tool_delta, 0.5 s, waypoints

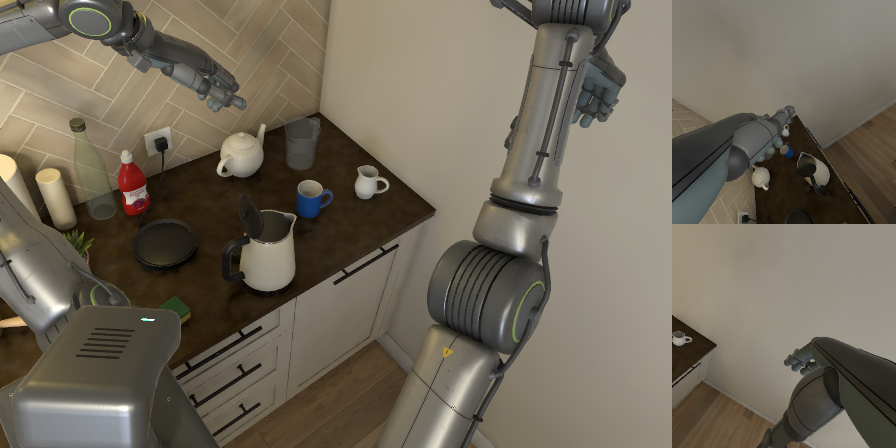R 347 420 622, 0 100 0, 77 0 64, 114, tips 18 -13 147, 25 124 148, 5 125 149, -15 125 145, -33 123 122. L -180 551 729, 0 100 0, -77 0 -64, 0, tips 77 -114 95, 28 -96 125, 5 -100 132, -16 -94 126, -38 -84 110. Camera 1211, 8 73 68, 99 -11 0

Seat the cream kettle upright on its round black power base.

R500500500500500500500 L503477517501502507500t500500500i500500500m500500500r500500500l500503498
